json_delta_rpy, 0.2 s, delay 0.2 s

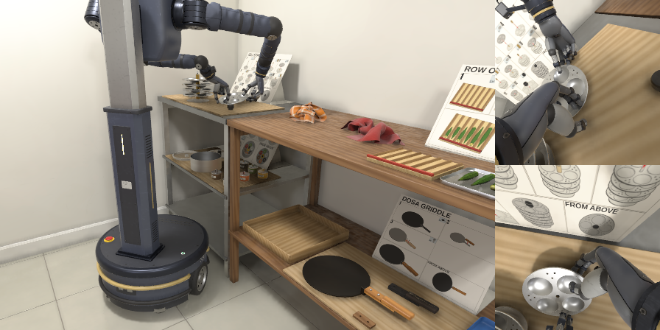R 543 -301 894, -18 78 -60, 38 -51 -77, 19, tips 15 30 125, 24 63 126, 6 64 125, -10 40 66, -22 39 59. L 432 -198 878, 1 -1 -100, -73 68 -1, 28, tips 15 -25 124, 24 -68 125, 6 -68 125, -10 -40 66, -21 -39 59. Base. Camera -1332 -841 1168, 91 26 -33, 28 -96 2

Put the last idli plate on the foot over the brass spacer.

{"right": {"position": {"x": -0.2, "y": 0.4, "z": 0.3}, "grip": 0.04, "thumb": {"thumb_x": 0.1, "thumb_y": 3.1, "thumb_z": 0.0}, "index": {"index_x": 0.1, "index_y": -0.9, "index_z": -0.3}, "middle": {"middle_x": 0.0, "middle_y": -3.1, "middle_z": 0.0}}, "left": {"position": {"x": 0.4, "y": 0.0, "z": 0.0}, "grip": 0.00, "thumb": {"thumb_x": 0.3, "thumb_y": -4.3, "thumb_z": -1.5}, "index": {"index_x": -0.5, "index_y": 4.3, "index_z": -1.6}, "middle": {"middle_x": -0.1, "middle_y": 3.3, "middle_z": -0.6}, "ring": {"ring_x": 0.0, "ring_y": 0.0, "ring_z": -1.7}, "little": {"little_x": 0.4, "little_y": -0.3, "little_z": -1.0}}}
